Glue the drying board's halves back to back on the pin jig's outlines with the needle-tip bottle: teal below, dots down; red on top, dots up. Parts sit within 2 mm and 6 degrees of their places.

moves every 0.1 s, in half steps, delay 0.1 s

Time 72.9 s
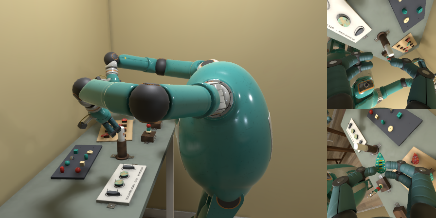C518 R440597584504577436434550556016t500481629i512515631m488514631e499571661 L446595513518571568426464557035t500527630i512475630m488475630e486551419

R495432475456486540500 L475428561538478466500
R494434477458488541500e519532515 L474428563538480466500
R495434475458490541500i500497498m500498499e516536508 L474428563539482464500
R495434475459492544500 L476430564538486461500
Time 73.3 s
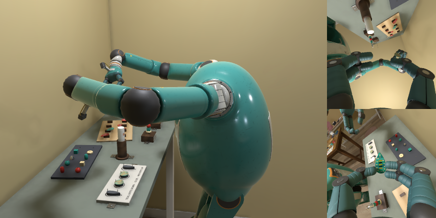C518 R439583579493556417417542536016t500481630i512515631m488514631e503576663 L442580525520547586412470537035t500527630i512475630m488475630e482553422

R493430474460494547500 L476428564537488463500
R493434474461496545500 L477434567535490464500e464522531
R493436474461496545500 L481440567534490466500
R493444469465498541500t500503499 L488452566525492473500
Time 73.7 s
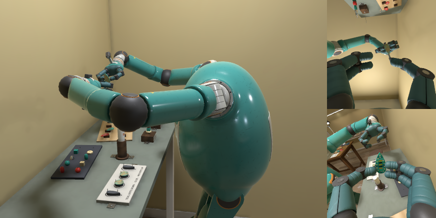C518 R437566572483521404404517521016t500481630i512515631m488514631e504590661 L436562542520513597403491521035t500527630i512475630m488475630e472560430

R493458462474498532500m500498500 L496470563515496483500
R493474462484500519500 L503484551508498493500
R494488468492500507500 L506496537
R498498478 L505500521
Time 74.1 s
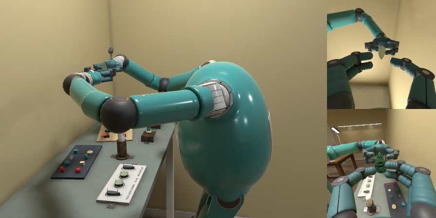C518 R435558565482501402402501518016t500481630i512515630m488514631e501596655 L435556553518501598402500518035t500527630i512475630m488475630e467562435

R498500490 L503500508
R499500497500500500500
R500500500
hold
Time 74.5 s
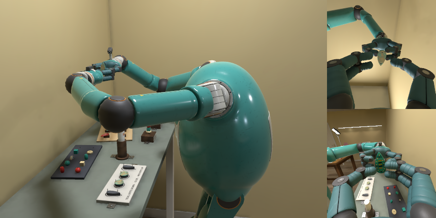C518 R435557562482500402402500518016t500481630i512515630m488514631e499596654 L435556556518500598402500518035t500527630i512475630m488475630e466563436

hold
hold
R497502501 L498502499
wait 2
L499500502
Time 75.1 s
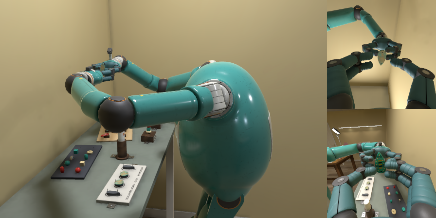C518 R435558562482500402402500518016t500481630i512515630m488514631e499596654 L435556556518500598402500518035t500527630i512475630m488475630e466563436

hold
Lt500497500i500502500m500503500
L502498505t500497499i500501500m500501500
L502498514497500501500t500498500i500502500m500502500
L505498525496500503500t500499499i500501500
